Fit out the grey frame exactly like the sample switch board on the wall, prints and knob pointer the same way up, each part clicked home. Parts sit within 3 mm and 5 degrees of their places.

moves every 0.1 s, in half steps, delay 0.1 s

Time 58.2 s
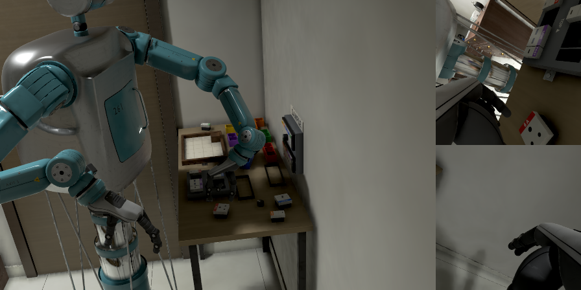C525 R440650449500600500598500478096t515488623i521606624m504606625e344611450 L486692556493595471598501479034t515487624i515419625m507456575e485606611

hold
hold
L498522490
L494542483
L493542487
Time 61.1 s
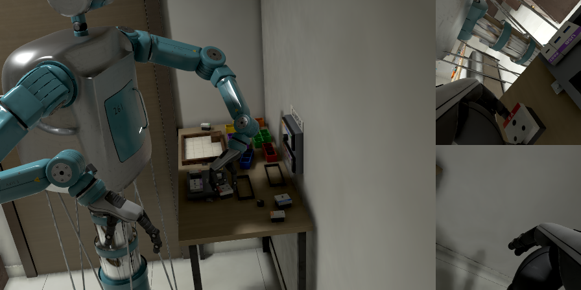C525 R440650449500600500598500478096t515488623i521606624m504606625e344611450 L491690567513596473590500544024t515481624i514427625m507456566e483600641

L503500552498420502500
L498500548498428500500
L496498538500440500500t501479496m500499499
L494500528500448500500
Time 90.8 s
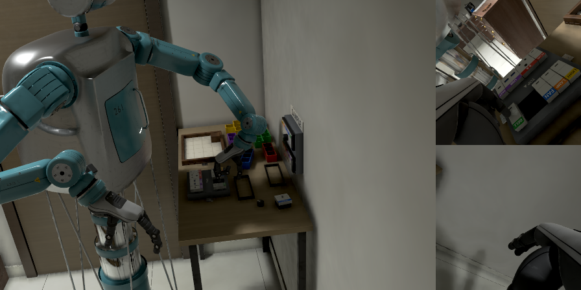C525 R440650449500600500598500478096t515488623i521606624m504606625e344611450 L494690589505600500600495507034t515487624i514418626m506456574e482606637

L500450500
L500470500
hold
Li500501500
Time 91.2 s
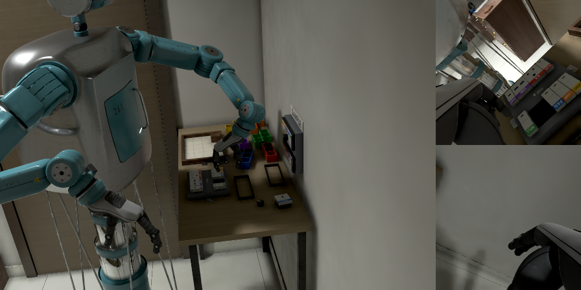C525 R440650449500600500598500478096t515488623i521606624m504606625e344611450 L494683589505600501600495507034t515487624i516419626m506456574e483602640

hold
hold
L500500498498500500500
L498500490494498501500e502494500
L494500473486494503500e502494500
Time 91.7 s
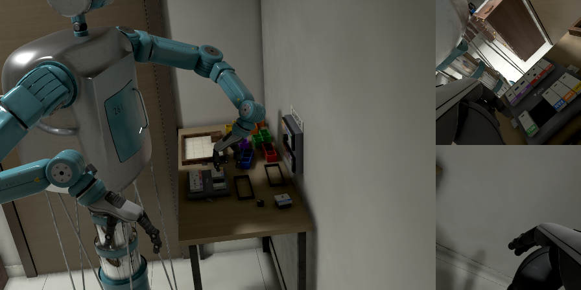C525 R440650449500600500598500478096t515488623i521606624m504606625e344611450 L493683588505600499600495507034t515487624i515419626m506456574e483601640

L490498453477490505500e500500500
L486494436469486507500e500502500
L487486421461480509500e500502500
L492478408455474508500e498502500
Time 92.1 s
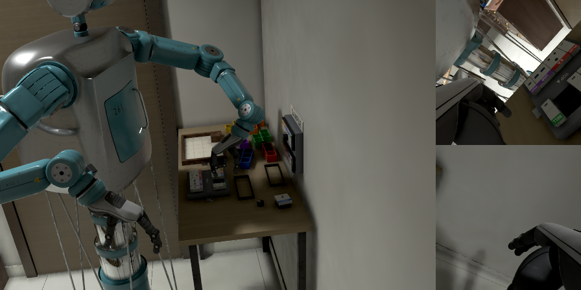C525 R440650449500600500598500478096t515488623i521606624m504606625e344611450 L491681574501597477598503518034t515487624i515419626m506456574e483602639

L502470397450466507500e496504501
L514462395450456507500e498504502
L531456399452448506500e498506502
L550456409456442506500e497506503
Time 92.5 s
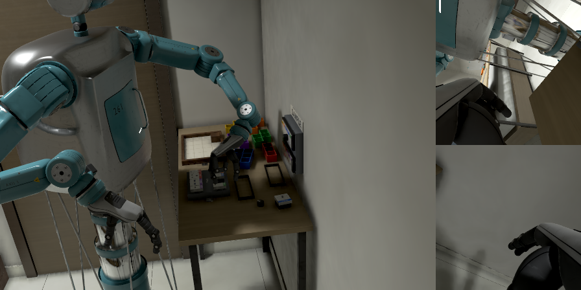C525 R440650449500600500598500478096t515488623i521606624m504606625e344611450 L494673551509584446588519544034t515487624i515419626m506456574e483602639

L567460424462436506500e496506501
L580470443473430506500e496506501
L587486466485428507500e497506503
L584504492496428511500e497508503
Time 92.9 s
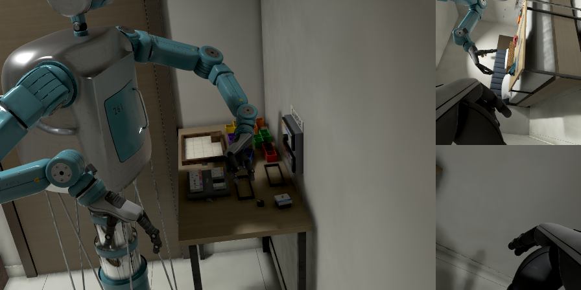C525 R440650449500600500598500478096t515488623i521606624m504606625e344611450 L511666538534573442556534576034t515487624i515419626m506456574e483603639

L577522514505432513500e497508503
L565536533514436515500
L545548545523442520500
L526552552526452523500e498504500
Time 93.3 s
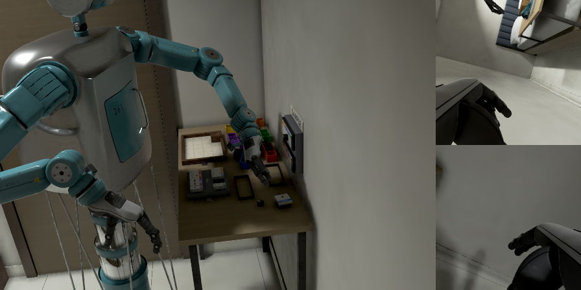C525 R440650449500600500598500478096t515488623i521606624m504606625e344611450 L525674545547583469511529595034t515487624i515419626m506456574e482604639

L509554551528460523500e496506501
L495552550528468523500e496506501
L487542544525476521500e498504500
L486532538521482520500e500502500
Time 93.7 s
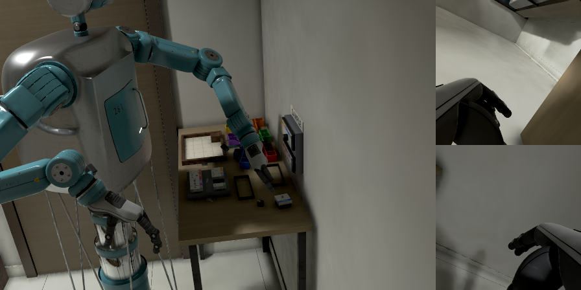C525 R440650449500600500598500478096t515488623i521606624m504606625e344611450 L525685556536593497484509598034t515487624i515419626m506456574e482605639

L486524528516488515500
L489514517510494508500
hold
hold
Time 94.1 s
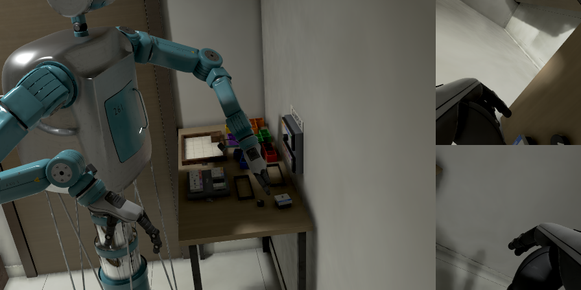C525 R440650449500600500598500478096t515488623i521606624m504606625e344611450 L522688561529595507478500597034t515487624i515419626m506456574e482605639

hold
L523520501500500502500
L546540504
L556546504
L552542505
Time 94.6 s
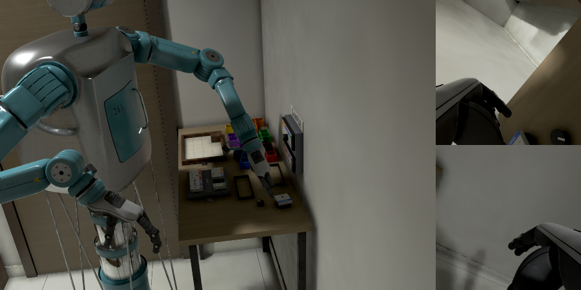C525 R440650449500600500598500478096t515488623i521606624m504606625e344611450 L528694561528596507478499597034t515487624i515419626m506456574e485604631

L534534505
L515526503
L502520500
L500514500
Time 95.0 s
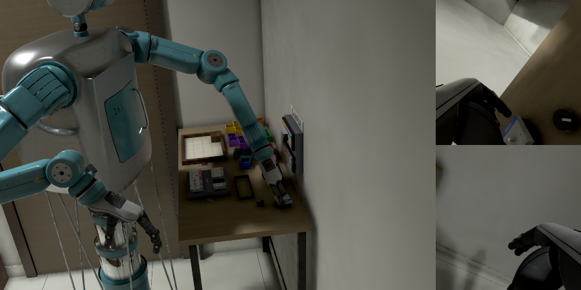C525 R440650449500600500598500478096t515488623i521606624m504606625e344611450 L534701562529596507478500597034t515487624i515419626m506456574e486603622

L500508500
hold
hold
hold
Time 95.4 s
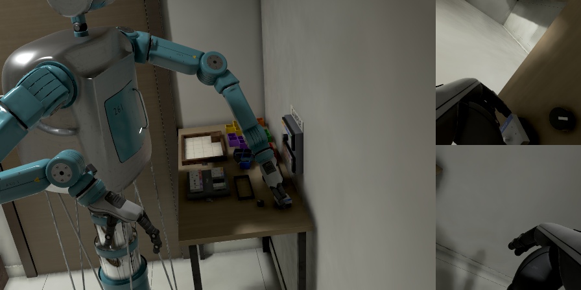C525 R440650449500600500598500478096t515488623i521606624m504606625e344611450 L535702562529596507477500597034t515487624i515419626m506456574e486603621

hold
hold
L498502500
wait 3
Lt500495501i500505500
hold
